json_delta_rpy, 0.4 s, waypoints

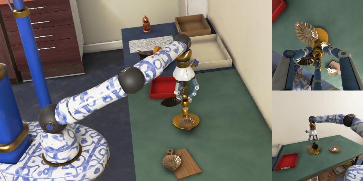R 483 389 148, 0 0 -100, 57 -82 0, 35, tips 0 -26 146, 22 13 146, -22 13 146. Base. Camera 806 -1113 1159, -29 80 -53, 96 28 -10

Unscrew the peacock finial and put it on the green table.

{"arm": {"position": {"x": 0.0, "y": -0.1, "z": 0.4}, "rotation": {"roll": 0.3, "pitch": 0.0, "yaw": -51.0}, "thumb": {"thumb_x": 0.0, "thumb_y": -0.1, "thumb_z": 0.0}, "index": {"index_x": -0.2, "index_y": 0.0, "index_z": -0.1}, "middle": {"middle_x": 0.1, "middle_y": 0.1, "middle_z": -0.1}}, "base": {"forward": 0.1, "left": -0.1, "turn_left": 0.0}}
